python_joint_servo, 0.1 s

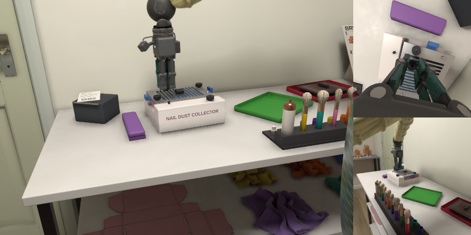R joints 121 10 53 86 -54 -66 -19, 789 71 137, 0 0 -100, 97 -24 0, 22. Torso joints 533. Base. Camera -53 512 387, 81 -46 -37, -50 -86 -4
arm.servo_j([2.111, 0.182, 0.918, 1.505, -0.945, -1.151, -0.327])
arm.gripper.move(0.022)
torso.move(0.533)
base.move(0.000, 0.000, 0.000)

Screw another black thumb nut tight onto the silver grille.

arm.servo_j([2.050, 0.192, 0.984, 1.436, -0.999, -1.207, -0.763])
arm.gripper.move(0.018)
torso.move(0.531)
